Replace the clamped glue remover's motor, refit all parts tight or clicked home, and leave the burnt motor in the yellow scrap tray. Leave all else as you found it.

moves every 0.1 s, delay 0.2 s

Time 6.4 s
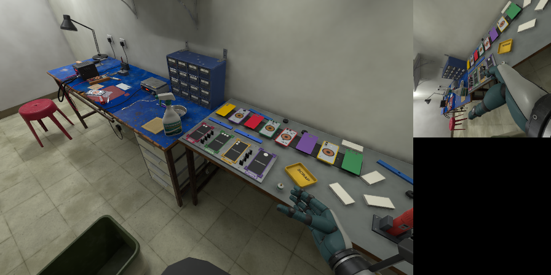C543 R551607305429504570565542563096t515488623i521606624m504606625r487607622l472604602e578626184 E526542

E385500
E388500
E411500
E445500
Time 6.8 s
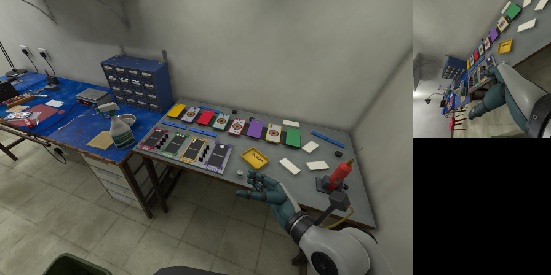C544 R527606317412504547544542579096t515488623i521606624m504606625r487607622l472604602e588626208 E509542

hold
hold
hold
hold
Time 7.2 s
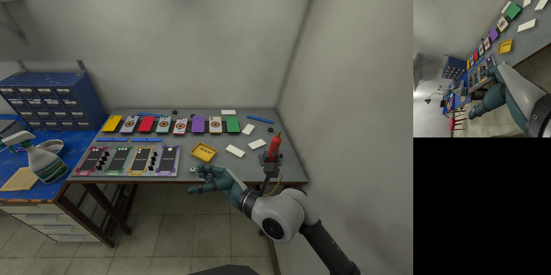C544 R493606320401504511512542590096t515488623i521606624m504606625r487607622l472604602e590626241 E488542

hold
hold
R498492502497501507500
R497483505493503515500
R499475509489505524500
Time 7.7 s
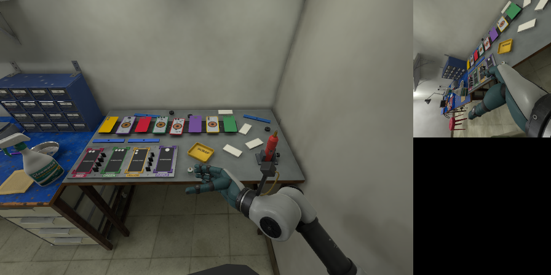C544 R492606320401504510511543590096t515488623i521606624m504606625r487607622l472604602e589626242 E487542

R502469512487506530500
R507468513485506533500
R510469514484505535500
R514471515484504535500
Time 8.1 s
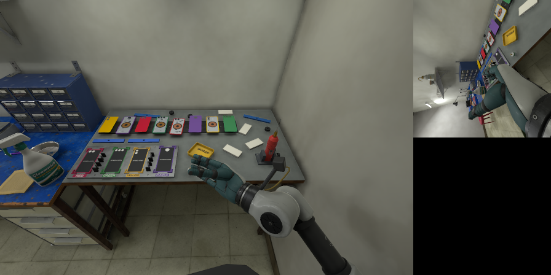C544 R493596323405476518501557582096t515488623i521606624m504606625r487607622l472604602e587627243 E487542

R517472515485504535500
R519476515485503534500
R521478515485503535500
R523481515485502535500
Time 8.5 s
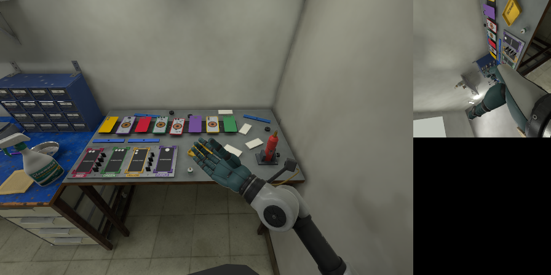C544 R500582330429439534473568568096t515488623i521606624m504606625r487607622l472604602e585628243 E487542

R525483516485501536500
R527487516486501535500
R528489516487501535500e479509494
R529492516487501536500e471512492
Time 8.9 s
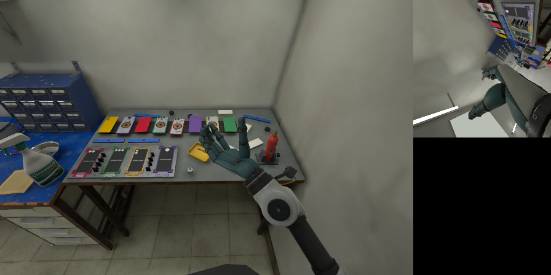C544 R513573339472420553437557553096t515488623i521606624m504606625r487607622l472604602e581631242 E487542

R529494515488500536500e467512493
R529498514489500536500e464512494
R530502514490500536500e461511495
R528504513491500534500e459509496
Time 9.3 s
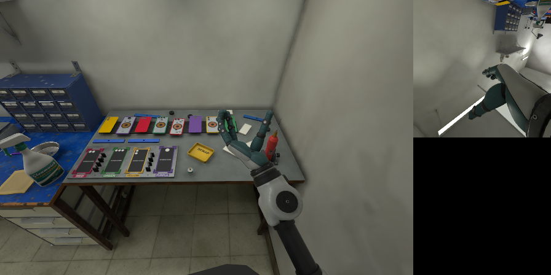C544 R528571346512428568415527544096t515488623i521606624m504606625r487607622l472604602e571635240 E487542

R527505512492501532500
R523505509494501528500
R513504506496501518500
R503501502498501507500
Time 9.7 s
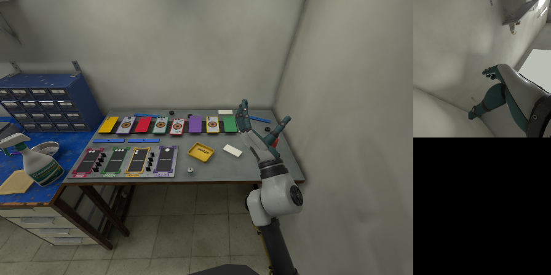C544 R540574351539448576410494543096t515488623i521606624m504606625r487607622l472604602e555639238 E487542

hold
hold
R498498499501500500500
hold
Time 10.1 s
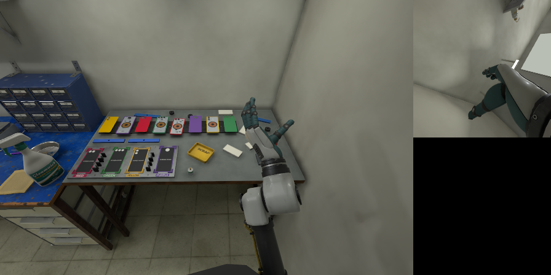C544 R545576353548459578412481544096t515488623i521606624m504606625r487607622l472604602e547639237 E487542

R497498500500500500500
hold
hold
hold
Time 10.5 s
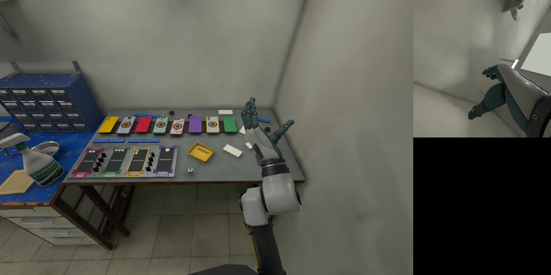C544 R545576353548458577412481544096t515488623i521606624m504606625r487607622l472604602e546639237 E487542

hold
R498498499
hold
R497497499
hold
R498498500
hold
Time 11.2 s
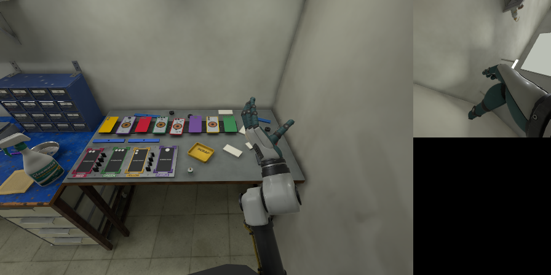C544 R545576353548458577412481544096t515488623i521606624m504606625r487607622l472604602e547639237 E487542

hold
Rr500499500
Ri501500500m501500500r500482501l500495503
Ri502500500r501452490l503467506
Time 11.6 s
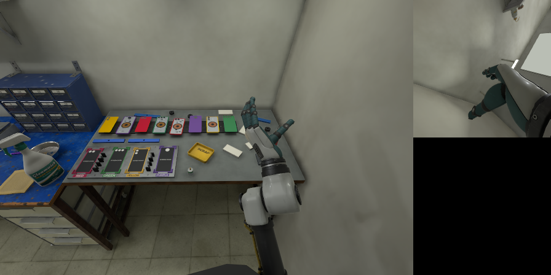C544 R545576353548458577412481544096t515488623i521606624m504606625r487607622l472604602e547639237 E487542

Ri502500500m502500500r502438461l507440489
Rr502456449l507443460
Rl502471455
Rr501498481
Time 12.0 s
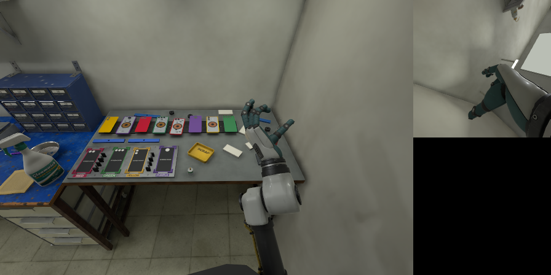C544 R545576353548458577412481544096t515488623i523605624m506606625r489547598l477555602e547639237 E487542

Rl501501489
R498499500t500504501i501494501m500495500r500500495l501500495
R501504502497501501500t500512501i501485501m500488500
R503509505494501503500i500486501m500488500
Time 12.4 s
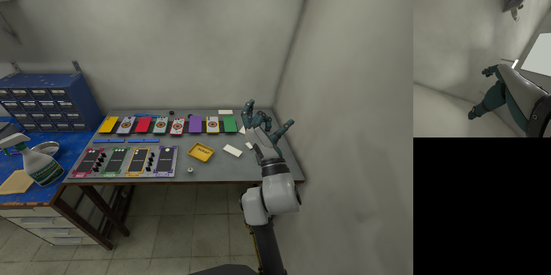C544 R545576353548458577412481544096t515488623i523605624m506606625r490540568l479539562e547639237 E487542

R504512507492502504500t500513500i500489500m500488500e507500503
R506512508492502504500t500512500i500489500m500488500e522499506
R511518510489503507500t500512500i500496500m500488500e522499506
R516529514485505513500t500506500i500496500m500495500
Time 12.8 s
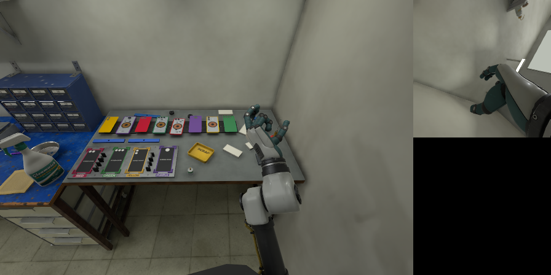C544 R547581355551467580414481547072t515503624i524588626m506591625r490540566l479539559e548639238 E487542

R518535515482506520500t500501500i500500499
R518536514483507524500t500512499i499492499m500495499r500500499l500500499
R518534512485508527500t500501500i500499500m500499500r500500501l501500500
R518533510487509530500t501515499i500492500m500492499r500500499l500500499
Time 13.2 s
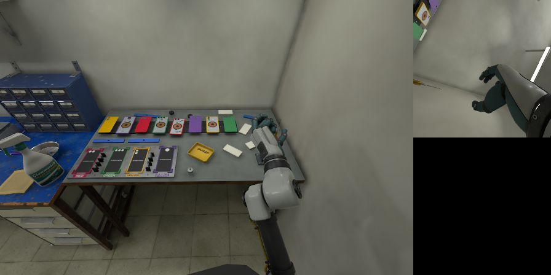C544 R553592360559492580421476556058t515511624i524583625m506584625r490540566l479539559e553639241 E487542

R517530508490511533500t500496500i500502500m500501500r500500501l500500501
R516529506492513535500i500502500
R514525506495514535500
R512522506497515535500
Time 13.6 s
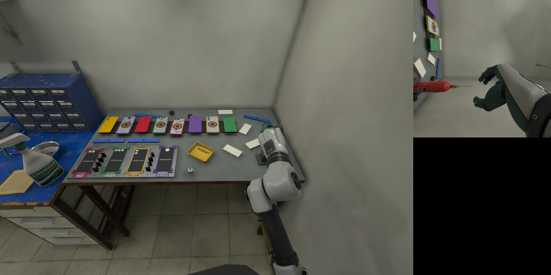C544 R563610364562539568448456573045t516518624i523579625m506579625r490540566l479539559e558638246 E487542

R512520506498517535500
R511517507500518535500
R511514507502519534500
R511512508503520533500
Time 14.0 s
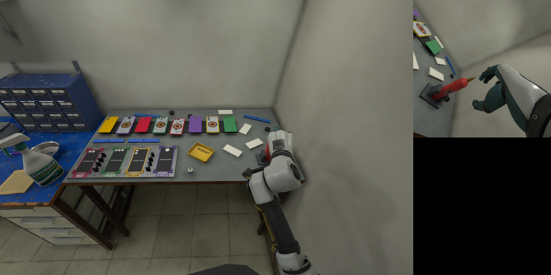C544 R568622367547571553492444582053t515513624i524581625m506581625r490540566l478539560e561637252 E487542

R511510509504521532500
R511508511505522531500
R511506512506522530500
R511504514506523530500
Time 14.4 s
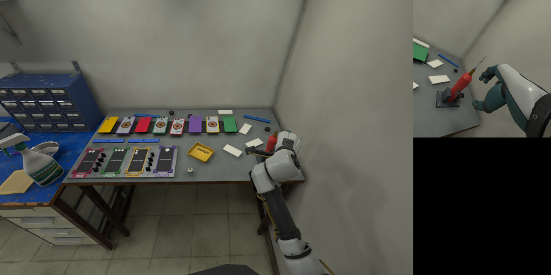C544 R572628370523586546543449575053t515513624i524581625m506581625r490540566l478539560e564636258 E487542

R511500517506524530500
R512497520505524530500
R510494522503520527500
R507490524501515523500
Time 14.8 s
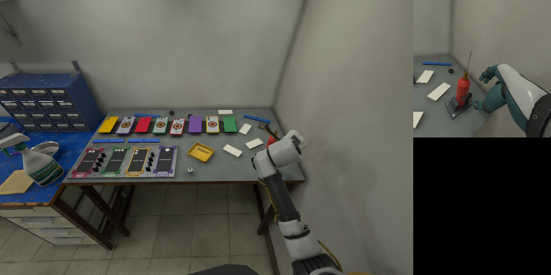C544 R576630377500587549582472549053t515513624i524581625m506581625r490540566l478539560e565633268 E487542

R503489519500509516500
R500491512500504509500
R499495505
R499496501
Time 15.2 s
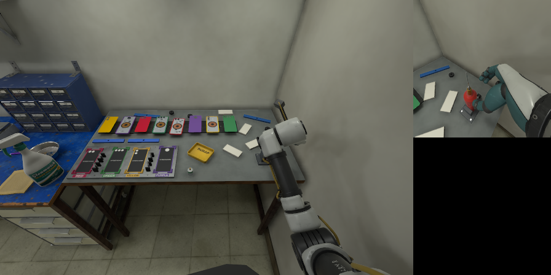C544 R579627385485584552595497533053t515513624i524581625m506581625r490540566l478539560e567627281 E487542

hold
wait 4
R500498498
hold
hold
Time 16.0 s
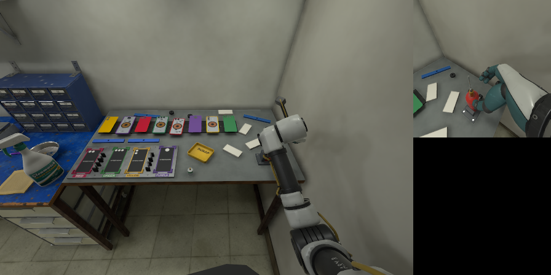C544 R578626387483584552595500532053t515513624i524581625m506581625r490540566l478539560e566626283 E487542

R499499498
R496500496500505501500
R493502493499511501500
R489507495499519500500
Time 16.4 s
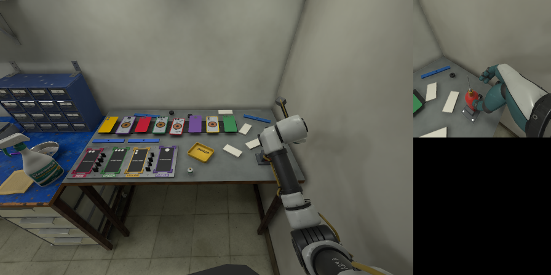C544 R579627386483584552595500531053t515513624i524581625m506581625r490540566l478539560e567626283 E487542

R487512499499526500500
R488514505500531500500
R491516509500533500500
R494517511500533500500
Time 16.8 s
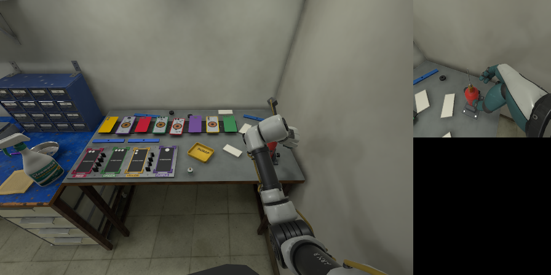C544 R575631386499584554600501501053t515513624i524581625m506581625r490540566l478539560e554627286 E487542

R497515511500532499500
R499512509500527499500
R499509506500520500500
R500504502500511500500
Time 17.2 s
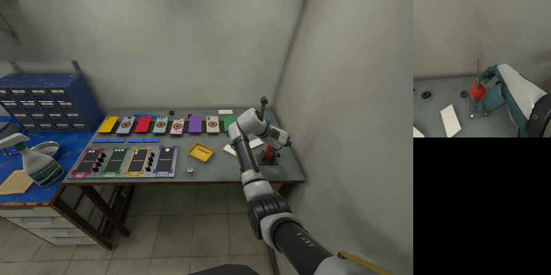C544 R575638390524584549590500455053t515513624i524581625m506581625r490540566l478539560e540618298 E487542

R500500499
hold
hold
hold
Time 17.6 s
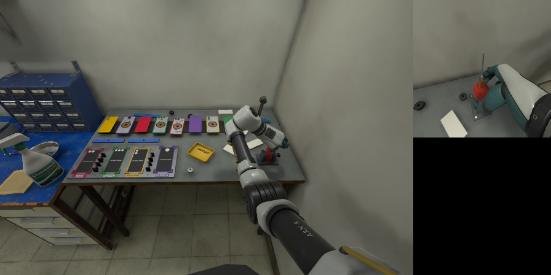C544 R575640391531584545582500443053t515513624i524581625m506581625r490540566l478539560e538611305 E487542

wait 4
R499498499t500504500i500496500m500497500
R498499499t500512500i500488500m500489500
Rt500512500i500488500m500489500
Rt500510500i500489500m500489500
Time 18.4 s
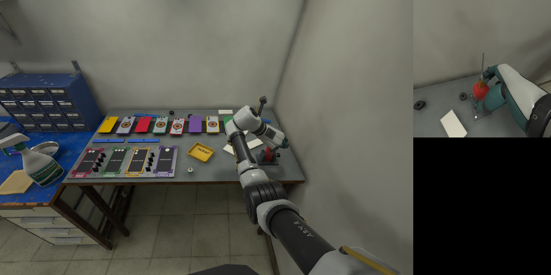C544 R575640391530584545583500444053t515513624i524581625m506581625r490540566l478539560e538611305 E487542

R500498498500497500500t500508498i500499499m500499499r500500499l500500499
R501498498500492500500t502526492i499491497m500491496r500500497l501500497
R501498498500487500500t504543482i498482494m500482492
R502498498500483500500t504544480i498480494m499480492r500500497
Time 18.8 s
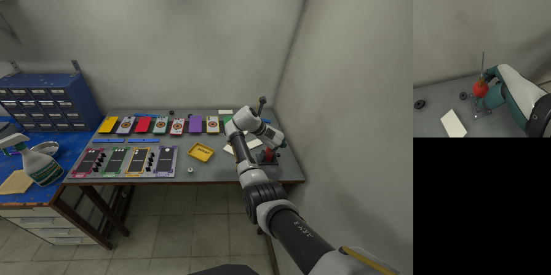C544 R575640391530584545584500445036t515520625i524570626m506572626r490540566l478539560e538612304 E487542

R502497497500478500500t504546478i497476492m499477491r500500497l501500497
R503497498501473500500
R504498499501465500500t500547477m500480492r500500497
R504497499501458501500i498478493m501481493r500500497l500500498
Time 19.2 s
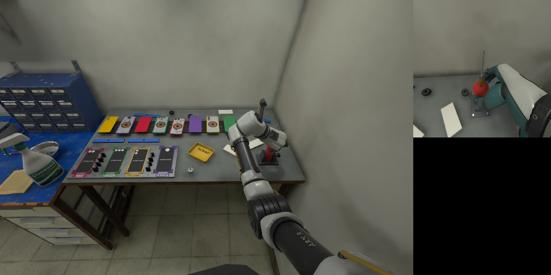C544 R575641391518585550594500466032t519522624i524569625m505570623r490540563l479539556e542619297 E487542

R504498500501454501500t499546479i498480494m501483494l500500498
R504498500501454500500t499543482i498482495m501484495r500501497l500500498
R503498500501454500500t499540484i498484495m499485495l500501498
R503498501501456500500t498535488i499486496m499487496
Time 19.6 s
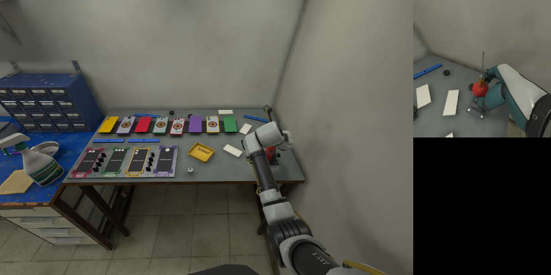C544 R575641392488584553598501520032t517522624i523568625m506570624r490540559l479540554e556627285 E487542

R503498501500458500500t498531489i499487496m500488496r500501499
R502499501500459500500t498529490i499488497l500501499
R502498501501464500500t498528491i499489497m500489496r499501499
R502498501501471501500t500533489i498486496m499485495
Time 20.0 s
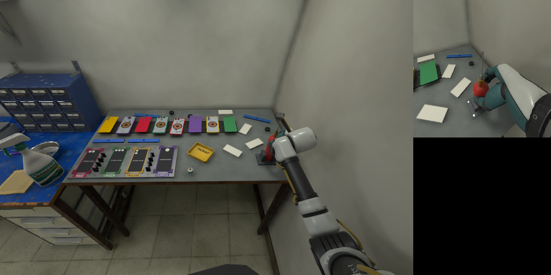C544 R574640392459584536567501575033t516522624i524569625m506571625r490541557l479541552e579623278 E487542

R502498501500481500500t500516496i499493498m500493498r500501500
R501498500500492500500t500499500i499500500m501500500r501500501l500499500
Rt500498500i500502500m500502500
Rt500496500i500504500m500504500r500499500
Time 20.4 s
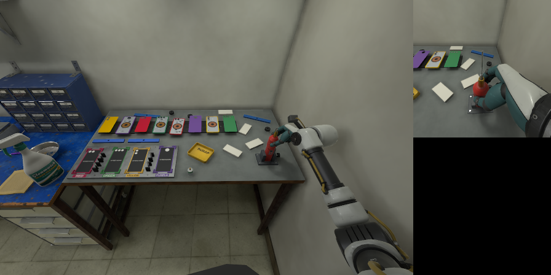C544 R574640392448584517532501595033t516522624i524569625m506571625r490541556l478541551e589615281 E487542

Rt499495500i500506500m500506500r500499502l501500501
Rt499497500m500504500r500499504l501499505
Rt499499500i500502500m500500501l501499504
Rt499501500m500498500r499500506l500499503
